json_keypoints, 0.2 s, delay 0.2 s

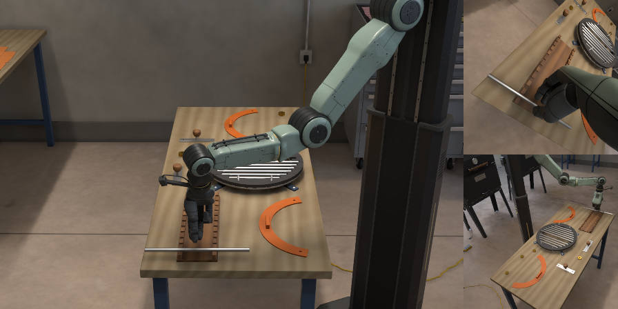R 597 -317 76, 29 22 -93, -75 -55 -37, 15, tips 20 39 149, 30 74 150, 8 74 150, -13 48 80. Base. Camera 1795 726 1140, -71 -54 -45, -60 80 0
{"arm": {"points": [561.4, -344.1, 187.3, 609.7, -307.4, 82.2, 583.4, -326.8, 69.2], "thumb": [19.7, 39.2, 148.7], "index": [30.2, 73.5, 150.1], "middle": [7.6, 73.7, 149.7], "ring": [-13.3, 48.4, 79.7]}, "base": [0.0, 0.0, 0.000]}

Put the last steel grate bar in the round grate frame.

{"arm": {"points": [560.3, -343.0, 181.1, 608.8, -306.3, 76.2, 582.2, -325.9, 63.0], "thumb": [19.9, 39.2, 148.4], "index": [30.3, 73.9, 149.7], "middle": [7.7, 73.7, 149.7], "ring": [-13.4, 48.7, 79.3]}, "base": [0.2, 0.0, 0.000]}
